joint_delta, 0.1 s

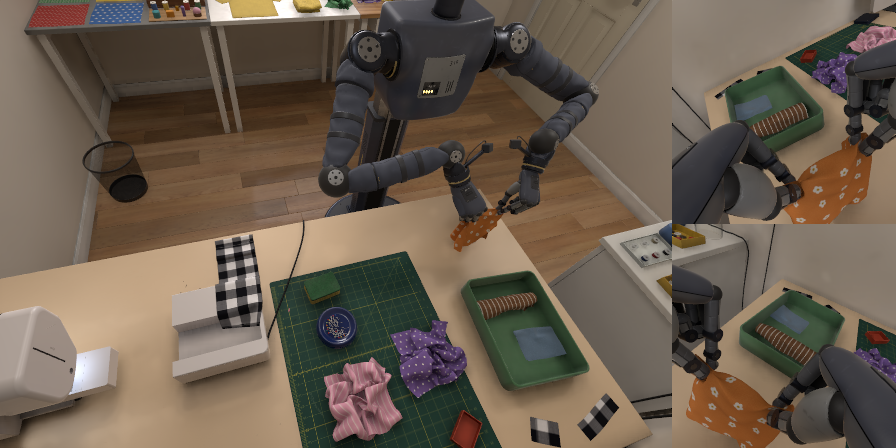R joints 49 26 -75 122 22 -79 86, 434 43 922, -4 35 -93, 99 11 0, 0, tips 16 36 126, 17 51 125, 6 45 62, -10 43 56, -22 42 51. L joints 40 63 -62 130 41 -54 66, 436 145 922, -6 -35 -93, -99 17 0, 0, tips 17 -38 125, 17 -50 125, 6 -45 63, -10 -43 56, -22 -42 51. Torso joints 729. Base. Camera 874 -573 1677, -54 23 -81, 28 96 8

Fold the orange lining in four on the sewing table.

R508500508493508504492500t499516495i502486495m500500500r500500500l500500501 L511496505492509498491500t501475489i505524488m500500500r500500500l501501500 B500500500
